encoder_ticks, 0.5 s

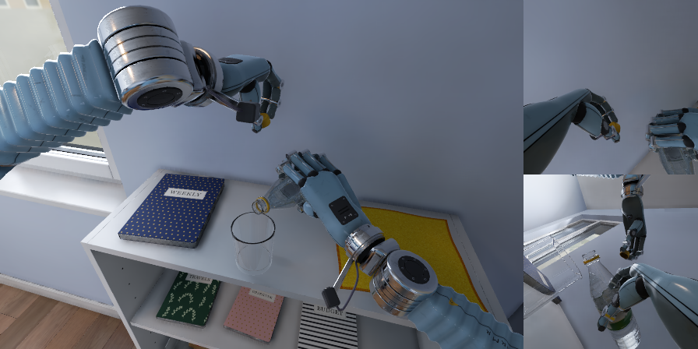R joints 35 37 -47 110 -36 -15 73, 551 74 110, 66 44 -61, 34 54 77, 60, tips 16 49 129, 25 124 127, 6 126 128, -11 124 122, -27 122 106. L joints 62 69 -30 129 48 -78 56, 539 140 262, 31 -3 -95, -93 19 -31, 23, tips 16 -72 128, 25 -109 128, 7 -113 128, -11 -105 123, -28 -108 106. Torso joints 515. Camera 107 23 443, 80 21 -56, 26 -97 0
2452,2473,1513,3296,1634,1873,2875,60,16,49,129,25,124,127,6,126,128,-11,124,122,-27,122,106,2752,2835,1709,3518,2590,1164,2689,23,16,-72,128,25,-109,128,7,-113,128,-11,-105,123,-28,-108,106,515

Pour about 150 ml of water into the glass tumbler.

2452,2472,1518,3296,1606,1883,2853,44,16,64,129,24,110,126,6,117,126,-11,121,122,-27,122,106,2752,2836,1710,3519,2590,1164,2690,8,17,-84,124,24,-101,126,7,-105,126,-11,-106,122,-28,-109,106,515
